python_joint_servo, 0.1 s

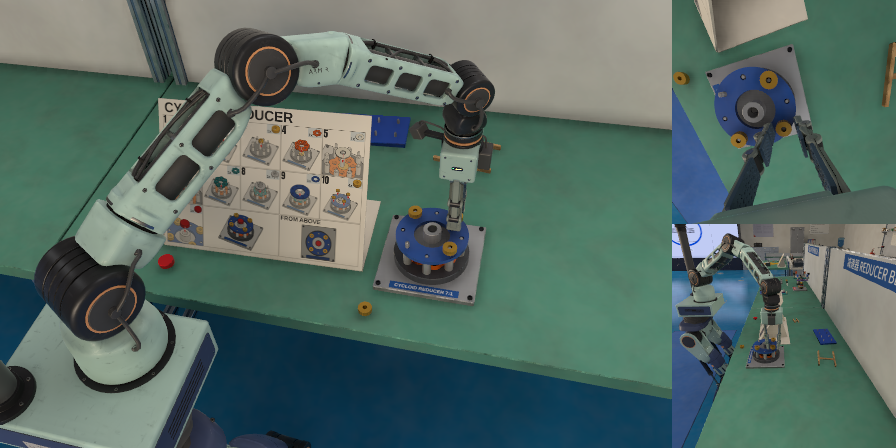R joints 30 56 -24 68 23 61 -145, 483 -427 102, -1 1 -100, 100 -2 -1, 36. Torso joints 375. Base. Camera -387 -499 1024, 64 23 -74, 25 -96 -8
arm.servo_j([0.529, 0.970, -0.420, 1.194, 0.397, 1.065, -2.529])
arm.gripper.move(0.036)
torso.move(0.375)
base.move(0.000, 0.000, 0.000)

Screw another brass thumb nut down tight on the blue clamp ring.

arm.servo_j([0.571, 0.955, -0.339, 1.196, 0.321, 1.047, -2.823])
